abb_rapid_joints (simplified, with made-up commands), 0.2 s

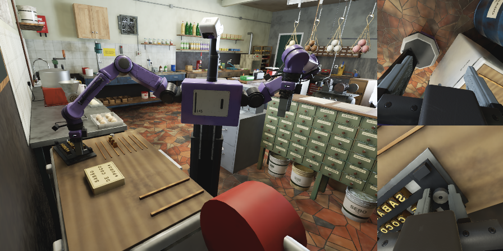R joints 156 49 -36 84 -11 -57 -137, 364 -655 62, -1 -1 -100, 91 41 -1, 29. L joints 170 56 36 112 -10 -118 138, 400 290 338, 1 0 -100, 87 -50 1, 94. Torso joints 754. Base. Camera 1220 -46 562, -93 -6 -36, -8 100 3
T_ROB_R: MoveAbsJ [156.4,48.8,-36.2,84.0,-11.2,-56.5,-137.0], v10, fine, tool0;
T_ROB_R: g_MoveTo 29.2;
T_ROB_L: MoveAbsJ [170.1,55.7,35.9,111.5,-10.0,-118.2,137.8], v10, fine, tool0;
T_ROB_L: g_MoveTo 94.0;
Set_torso [754.1];
Set_base [0.0,0.0,0.0];

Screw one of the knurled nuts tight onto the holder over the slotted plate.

T_ROB_R: MoveAbsJ [159.1,51.0,-35.5,84.3,-16.1,-57.6,-147.9], v60, fine, tool0;
T_ROB_L: MoveAbsJ [170.1,55.7,35.9,111.5,-10.1,-118.2,137.8], v10, fine, tool0;
